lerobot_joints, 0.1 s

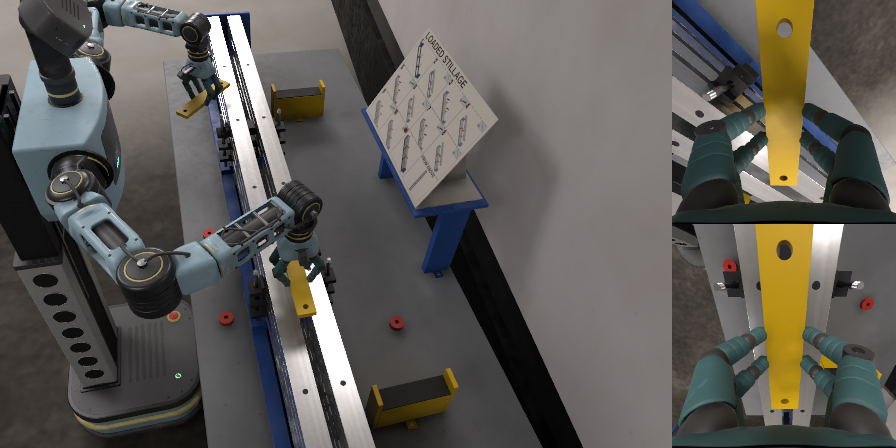R joints 102 68 -98 97 95 -93 28, 479 -355 305, 0 0 -100, 100 2 0, 33, tips 19 -24 130, 19 26 131, -19 25 131, -19 -24 131. L joints 73 97 -72 127 92 -89 -13, 344 383 272, 0 0 -100, -73 69 0, 33, tips 19 25 130, 19 -25 131, -19 -25 130, -19 25 130. Torso joints 737. Base. Camera 306 -1061 1265, 23 64 -74, 96 -25 8
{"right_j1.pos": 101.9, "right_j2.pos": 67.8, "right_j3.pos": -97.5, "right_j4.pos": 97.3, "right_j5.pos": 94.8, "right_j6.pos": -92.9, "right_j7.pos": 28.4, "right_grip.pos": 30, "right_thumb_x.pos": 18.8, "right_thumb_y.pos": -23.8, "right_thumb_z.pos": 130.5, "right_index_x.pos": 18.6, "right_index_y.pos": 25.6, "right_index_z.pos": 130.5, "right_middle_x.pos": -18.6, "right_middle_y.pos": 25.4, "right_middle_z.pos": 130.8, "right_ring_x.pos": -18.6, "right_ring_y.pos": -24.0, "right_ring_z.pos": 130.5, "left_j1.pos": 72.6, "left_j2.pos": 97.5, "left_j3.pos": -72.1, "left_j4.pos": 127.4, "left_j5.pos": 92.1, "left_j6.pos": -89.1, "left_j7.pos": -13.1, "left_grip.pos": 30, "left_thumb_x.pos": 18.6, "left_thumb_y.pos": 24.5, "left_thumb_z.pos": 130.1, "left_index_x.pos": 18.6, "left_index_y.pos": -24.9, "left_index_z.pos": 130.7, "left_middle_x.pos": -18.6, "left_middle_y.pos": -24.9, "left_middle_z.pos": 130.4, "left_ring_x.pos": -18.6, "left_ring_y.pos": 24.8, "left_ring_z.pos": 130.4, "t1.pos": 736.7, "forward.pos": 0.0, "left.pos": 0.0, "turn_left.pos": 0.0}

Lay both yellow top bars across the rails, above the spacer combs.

{"right_j1.pos": 102.0, "right_j2.pos": 67.9, "right_j3.pos": -97.5, "right_j4.pos": 97.4, "right_j5.pos": 94.8, "right_j6.pos": -93.0, "right_j7.pos": 28.4, "right_grip.pos": 16, "right_thumb_x.pos": 18.8, "right_thumb_y.pos": -0.8, "right_thumb_z.pos": 121.4, "right_index_x.pos": 18.6, "right_index_y.pos": -12.4, "right_index_z.pos": 111.5, "right_middle_x.pos": -18.6, "right_middle_y.pos": -12.9, "right_middle_z.pos": 111.6, "right_ring_x.pos": -18.6, "right_ring_y.pos": 11.3, "right_ring_z.pos": 112.9, "left_j1.pos": 73.0, "left_j2.pos": 86.7, "left_j3.pos": -69.9, "left_j4.pos": 115.7, "left_j5.pos": 90.4, "left_j6.pos": -93.2, "left_j7.pos": -33.0, "left_grip.pos": 16, "left_thumb_x.pos": 18.6, "left_thumb_y.pos": 0.5, "left_thumb_z.pos": 120.4, "left_index_x.pos": 18.6, "left_index_y.pos": 11.6, "left_index_z.pos": 112.9, "left_middle_x.pos": -18.6, "left_middle_y.pos": 9.3, "left_middle_z.pos": 114.1, "left_ring_x.pos": -18.6, "left_ring_y.pos": -8.6, "left_ring_z.pos": 115.2, "t1.pos": 736.8, "forward.pos": 0.2, "left.pos": 0.0, "turn_left.pos": 0.0}
